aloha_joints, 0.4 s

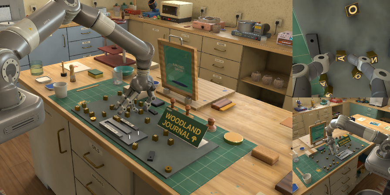R joints -20 67 -43 79 32 67 151, 691 -67 42, -5 2 -100, -91 42 5, 26, tips 0 -25 176, 30 124 157, 0 24 178, -30 121 161. Torso joints 877. Base. Camera -332 -832 693, 74 53 -42, 59 -81 2
[-0.341, 1.168, -0.749, 1.374, 0.550, 1.172, 2.632, 0.17, 0.000, -0.025, 0.176, 0.030, 0.124, 0.157, 0.000, 0.024, 0.178, -0.030, 0.121, 0.161, 0.877, 0.000, 0.000, 0.000]

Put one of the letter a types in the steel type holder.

[-0.341, 1.170, -0.747, 1.375, 0.553, 1.167, 2.632, 0.11, 0.000, -0.020, 0.176, 0.030, 0.124, 0.157, 0.000, 0.019, 0.178, -0.030, 0.125, 0.156, 0.877, 0.000, 0.000, -0.001]
